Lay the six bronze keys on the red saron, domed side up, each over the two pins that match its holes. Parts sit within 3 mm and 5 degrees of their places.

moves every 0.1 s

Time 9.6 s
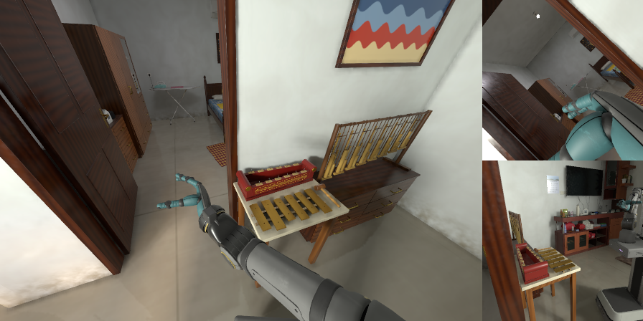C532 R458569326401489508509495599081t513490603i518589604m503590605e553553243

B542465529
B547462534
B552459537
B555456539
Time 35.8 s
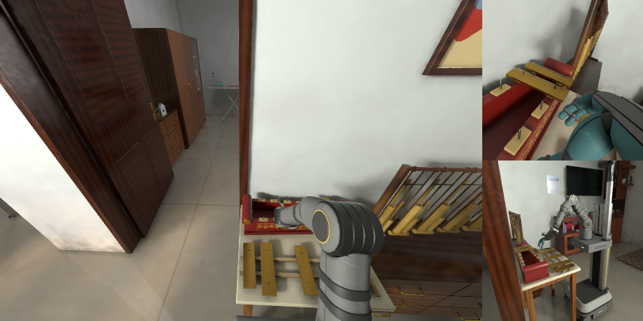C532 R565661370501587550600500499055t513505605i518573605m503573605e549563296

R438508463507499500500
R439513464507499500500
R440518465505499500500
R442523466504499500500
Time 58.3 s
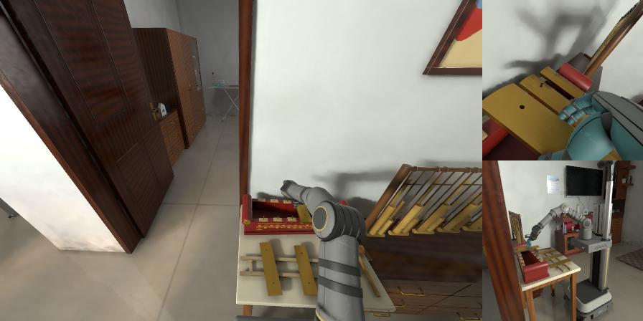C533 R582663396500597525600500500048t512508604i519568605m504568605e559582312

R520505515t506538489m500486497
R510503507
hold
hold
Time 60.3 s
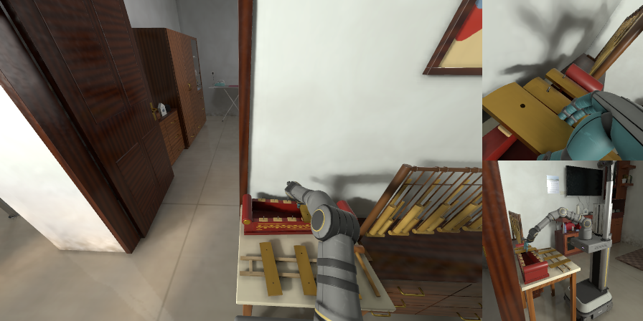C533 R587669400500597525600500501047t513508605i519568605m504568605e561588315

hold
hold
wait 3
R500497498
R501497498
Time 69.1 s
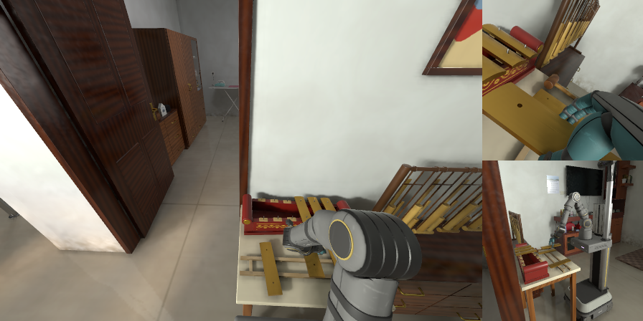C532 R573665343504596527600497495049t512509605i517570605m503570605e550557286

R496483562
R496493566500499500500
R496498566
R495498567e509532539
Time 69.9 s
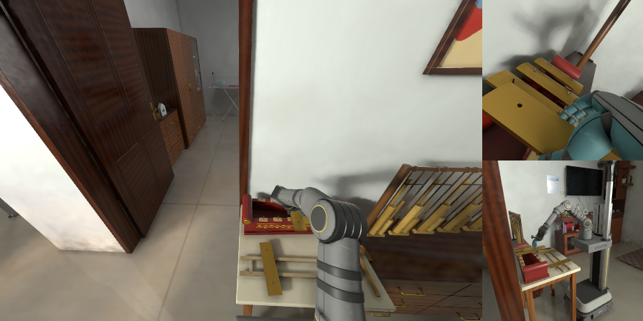C533 R569662387503597526600498496049t512509605i517570605m503570605e554576309

R497503544
R498505530
R499504517
hold
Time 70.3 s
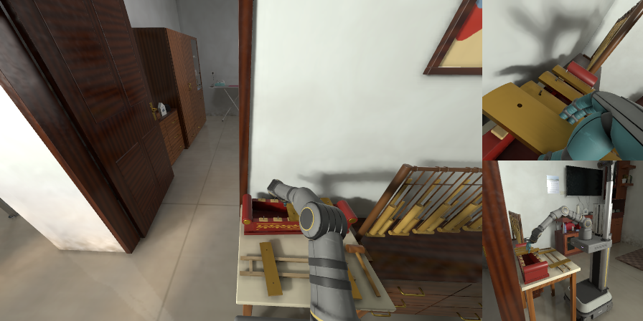C533 R568665399503596527600498497049t512509605i517570605m503570605e553586315

hold
hold
hold
hold
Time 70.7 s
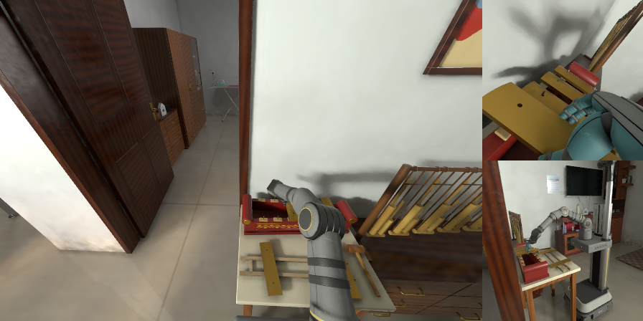C533 R568665400503596527600498498049t512509605i517570605m503570605e553587316

hold
hold
R500495499
hold
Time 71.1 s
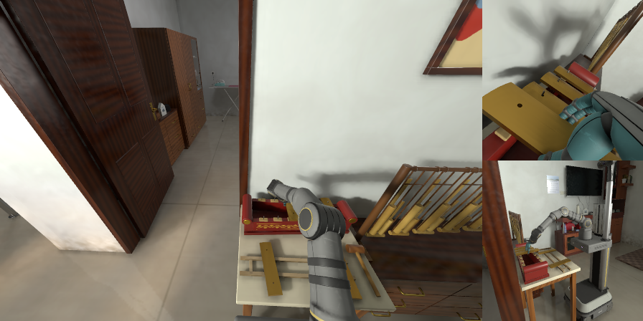C533 R568665400503596528600498498049t512509605i517570605m503570605e553587316

hold
hold
R501499499500500501500
R502501499
R502503498
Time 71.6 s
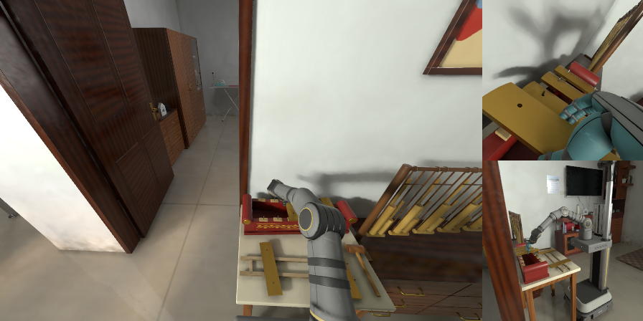C533 R568666400502596527600498498049t512509605i517570605m503570605e553587316

R501503498500501501500
R500505498t505538489i500476495
R500506499
R500504499
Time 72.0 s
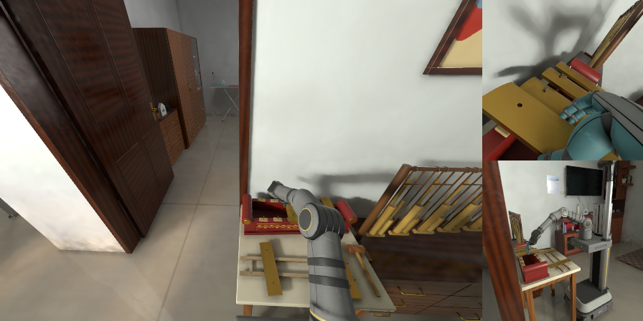C533 R568669400502596527600499497049t513509605i517570605m503570605e553588317

hold
hold
hold
R500502499500499500500
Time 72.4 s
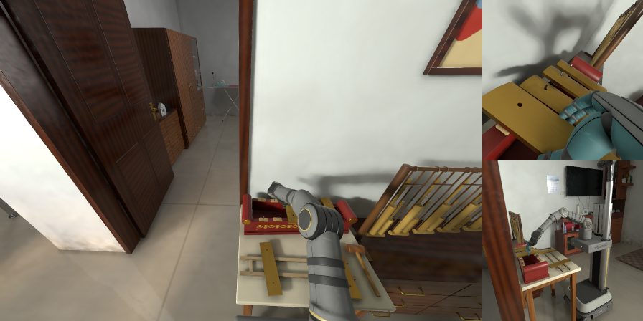C533 R568670400502596527600499497049t513509605i517570605m503570605e553589317

R500507499
R500509499500498499500
R500506499
hold
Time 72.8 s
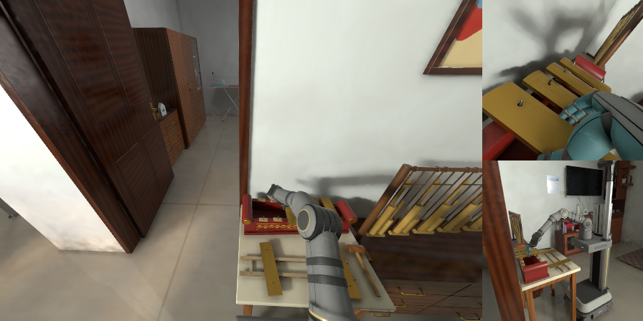C533 R568674400502596527600498499049t513509605i517570605m503570605e553591318

hold
R501497499
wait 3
R501500499t502529494i500481497m501490499
Rt501510500i500494500m500497500
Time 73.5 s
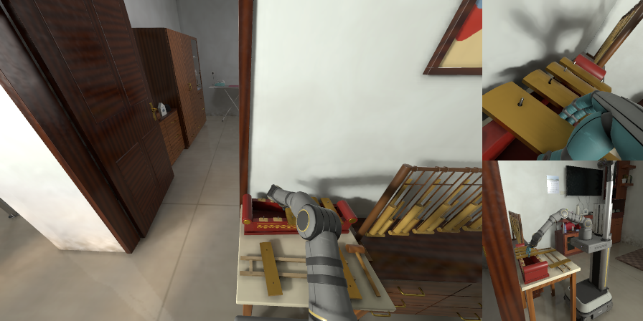C532 R568674400502596527600498498049t513508605i517570605m503570606e553591318

R501500499t500499500i500501500m500501500
R501500500500500501500t500499500i500501500m500502500
Rt500499500i500502500m500503500
Rt500499500i500502500m500503500
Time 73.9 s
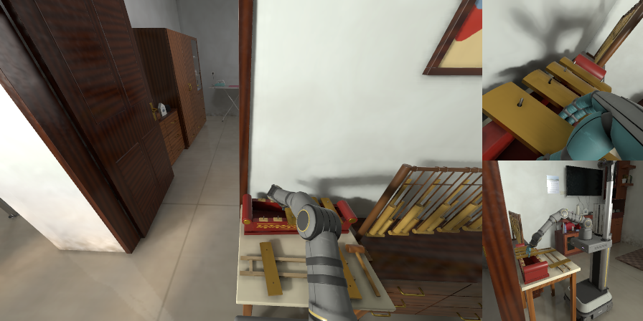C532 R568674400502596527600498498054t513505605i518572606m503571606e553591318

Rt500495499i500506500m500507499
R500500499i500505500m500508499
R500493497t500498500i500502500m500509500
R501484493t499501500i500498500m500509500
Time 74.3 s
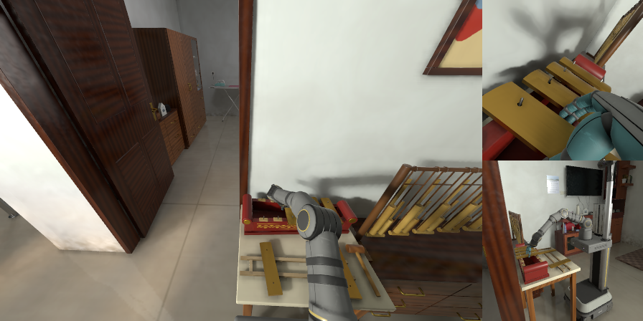C532 R568673400502596527600498498063t513502604i518577606m503578605e553591318

R505472484t499503500m500508499
R508463474501500500500m500499500
R518467462503501500500m500494500
R528479453506501500500m500493500
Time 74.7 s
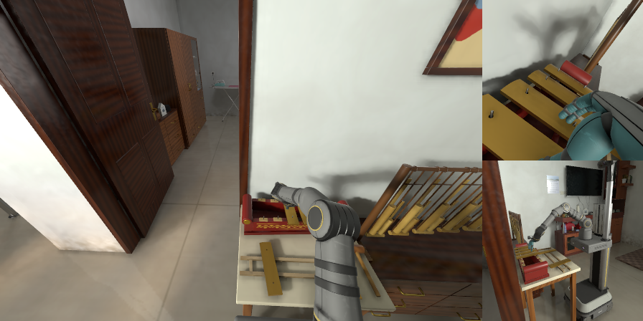C532 R572662391502595530600498498059t512504604i518575606m503577605e555579311

R536492446509501500500
R540499444512501500500m500498500
R541503443514502500500
R541506443514502500500
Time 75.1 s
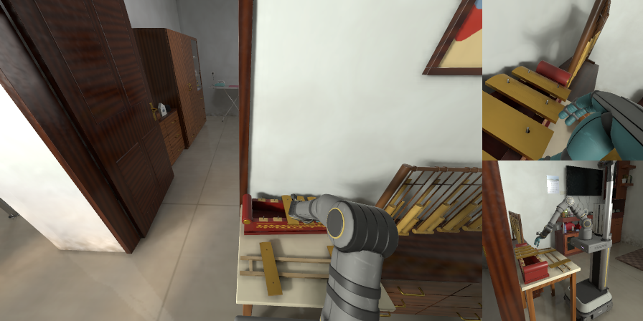C532 R586661373503590544600498497058t512504604i518575606m503574605e557565298

R540511444513502501500
R539517445512502501500
R537523448509501501500
R536528450506501500500
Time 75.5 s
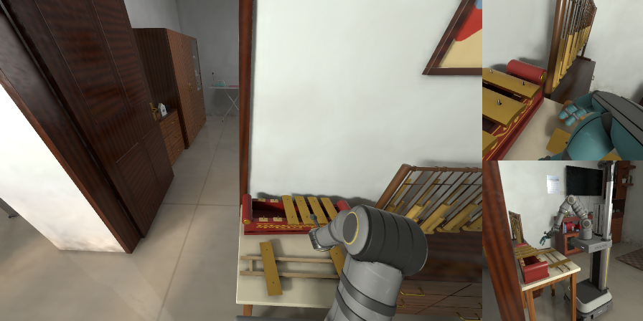C532 R599667355503583555600500495058t512504604i518575606m503574605e560561291

R534532453504500500500
R533535455502500500500
R529534460
R526530465
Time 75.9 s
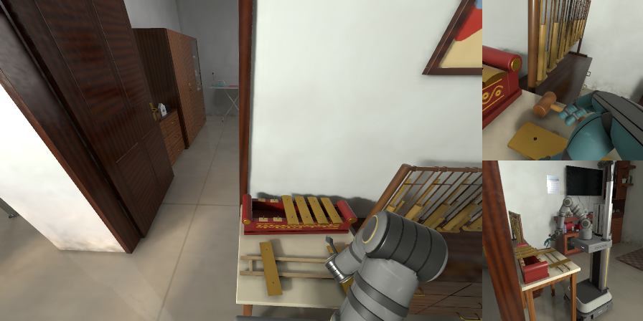C532 R610679340503582557600500495058t512504604i518575606m503574605e571566291

R519522474
R513515482
R507508490
hold
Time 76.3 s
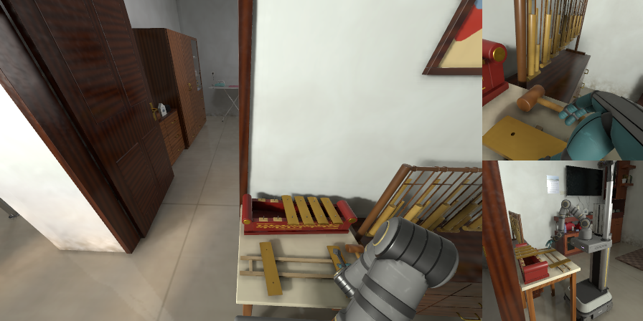C532 R614684334503582557600500495058t512504604i518575606m503574605e578571291

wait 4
R500500501
hold
R500501501
hold
R501500501
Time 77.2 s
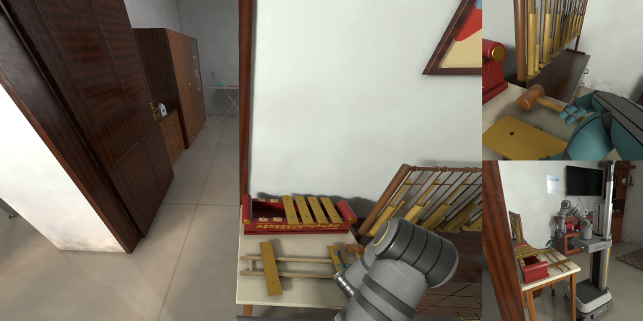C532 R615684334503582557600500495058t512504604i518575606m503574605e578571291

hold
hold
R500504503496500500500t500496500i500504499m500504500
R500509505491500500500e497504509
R500512507486500500500i500503500
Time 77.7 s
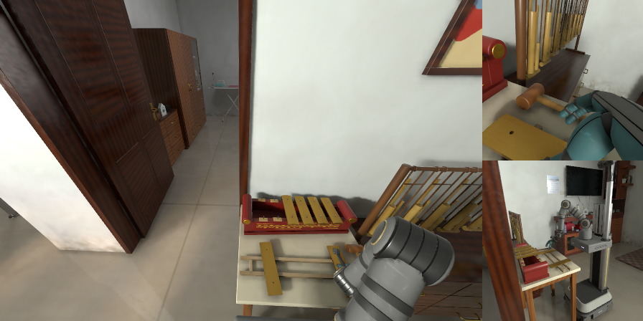C532 R615685334503584554600500495063t512502604i518578605m503577605e578572293

R500512506483501500500
R500512506481501499500
R500512506481501499500
R500515506484500499500
